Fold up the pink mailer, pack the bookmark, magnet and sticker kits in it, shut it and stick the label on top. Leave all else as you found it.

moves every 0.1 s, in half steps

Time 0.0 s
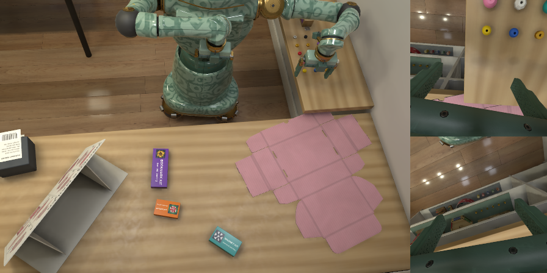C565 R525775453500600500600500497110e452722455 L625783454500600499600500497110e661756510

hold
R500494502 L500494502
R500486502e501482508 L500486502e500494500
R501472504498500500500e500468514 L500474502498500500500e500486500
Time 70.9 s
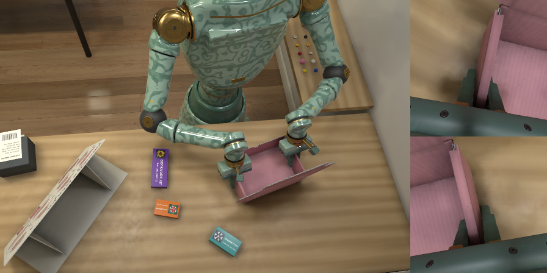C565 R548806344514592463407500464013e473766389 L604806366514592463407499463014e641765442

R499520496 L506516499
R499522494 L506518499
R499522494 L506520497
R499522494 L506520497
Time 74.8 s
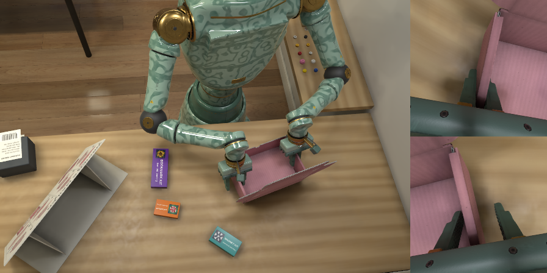C565 R548805343513591462406499465050e473765388 L605803366516591462407501462009e642764442

L500504502
L498508500
L498512500
L498516502
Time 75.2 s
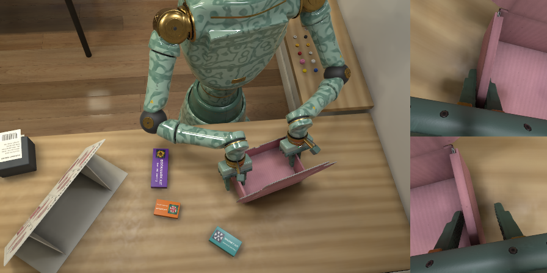C565 R548805343513591462406499465050e473765388 L605805366515591462407500462009e642765442

L500520502
L500522502502500502507
L500522502
L500522502
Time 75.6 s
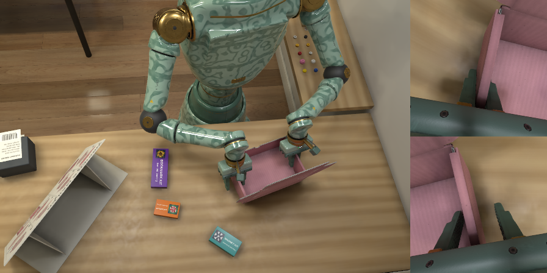C565 R548805343513591461406499465050e473765388 L605806366515592463407500462010e641765442

L500524500
hold
hold
hold
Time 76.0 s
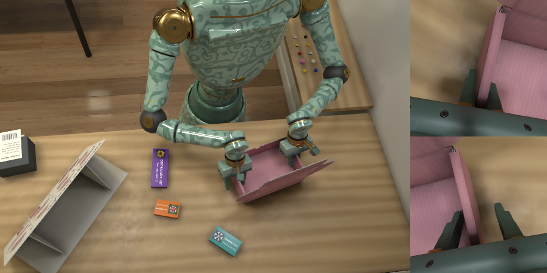C565 R548805343513591461406499465050e473765388 L605806366514592464407499462010e641765442

L500508500496500499520
L500496500496500499535
L500488500
L502484500
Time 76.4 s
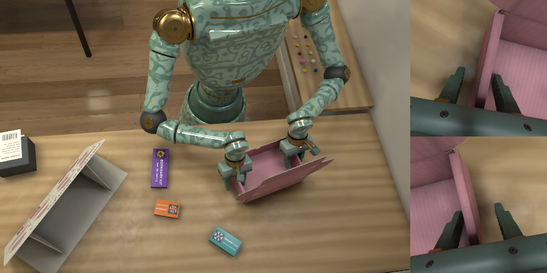C565 R548805343513591462406499465050e473765388 L605805366514592463407499462045e642765442

hold
L500496500
hold
hold
hold
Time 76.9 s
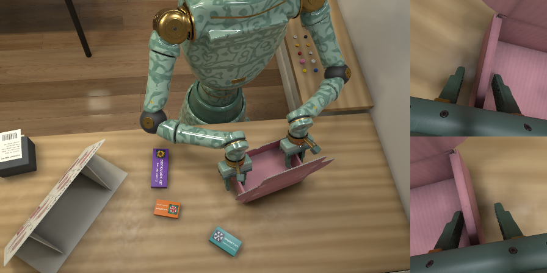C565 R548805343513591461406499465050e473765388 L605804366515591462407499462045e642764442

R501458504 L500462502
R499418506e503480481 L499422504
R499400504500502498500e507472475 L499404506
R493408505502508498505 L499410510500496500500
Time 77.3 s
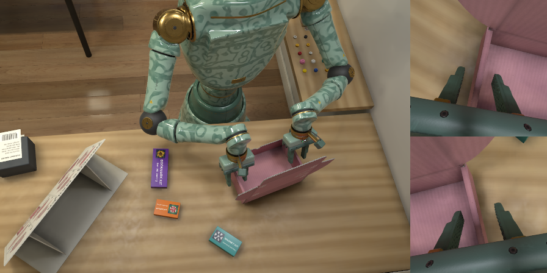C565 R548791344514591461406499465050e473762385 L605791367515591462407499462045e644760439

R473436498508532497500 L503428520503480506500
R452468493515556494506 L507448533508460511496
R440486490519572491500 L510462545510446517500
R436494491521578491505 L511468551511438519497
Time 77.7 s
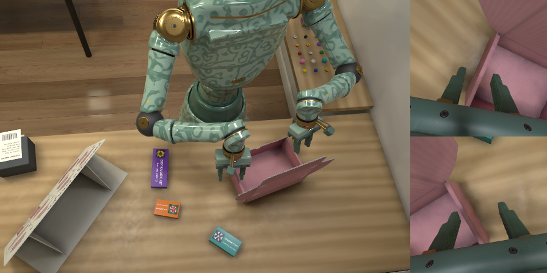C565 R541783343507594466400505493061e471755381 L606780372516593467417495445041e648752436

R434496491521580491500 L512470553513436518500
R436496491519580491506 L512472555513434518500
R436496491519578491500 L512472555513434518500
R438496493521576491504 L512470553513434518495
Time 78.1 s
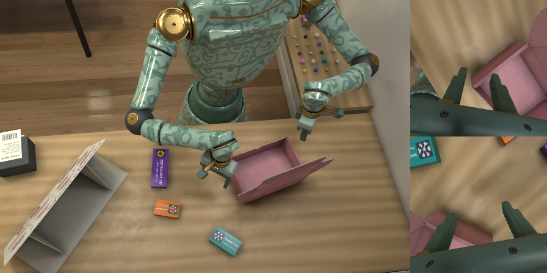C565 R526782341497598481417508556072e463748379 L609774384514598483457491410038e656739436

R437496497519564493500 L510470553513434518500
R436498503517548494504e455484512 L510470553513434520500e534456526
R433502512514522496500 L508470553513436520500e532462530
R430506520512498496500 L507472550511440519500e531468532
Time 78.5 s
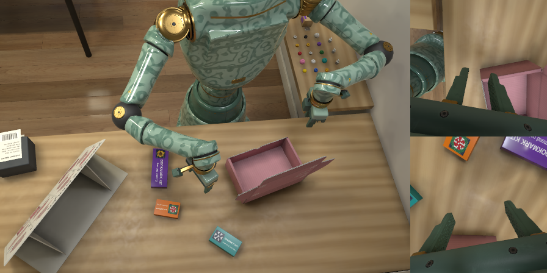C565 R514782341498600494442503581080e453743381 L610769394506600495498495400033e664729441

R427508528508472499500 L504482532508460511500
R424512535506448499503 L502492514505484503497
R421514539504432499500
R419514544504422499500 L500500500
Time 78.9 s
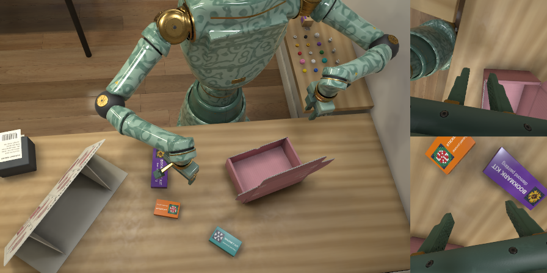C565 R496784348500600499419500558083e439743391 L611766399500600499521499402030e666726443

R420514546502418500500
R425518543502422500500e441486565
R444540532502442502500
R464558519502464502500
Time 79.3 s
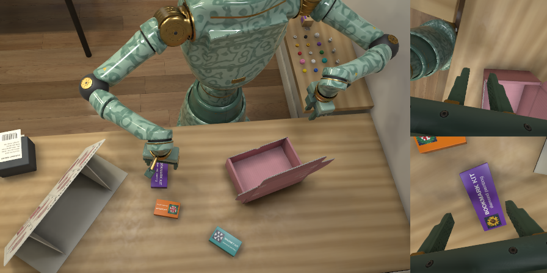C565 R481790356499600500400499509083e426741404 L611765400500600500521500402030e666726443

R483542508500484500500
R494514503500494500500
hold
hold
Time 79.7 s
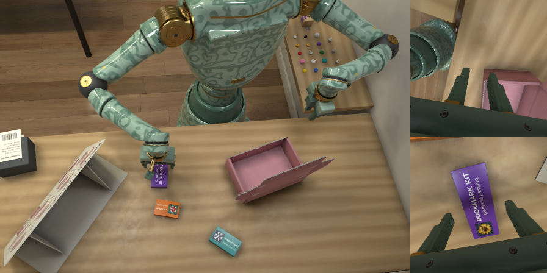C565 R479795357499600500400499501083e425742406 L611766399500600500521500402030e666726443

hold
hold
R499526508500500500496
R498550512
R497554510500500500496
